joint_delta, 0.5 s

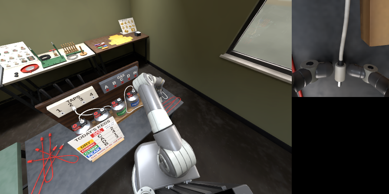R joints -15 73 -42 80 -107 -59 131, 676 -117 763, -1 2 -100, 94 35 -1, 20, tips 0 -23 157, 30 125 157, 0 21 159, -30 125 157. Torso joints 804. Base. Camera 15 142 1668, 62 -12 -77, -19 -98 0

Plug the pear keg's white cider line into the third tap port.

R500501500499500500500488t500506498i500497503m500489497r500498502
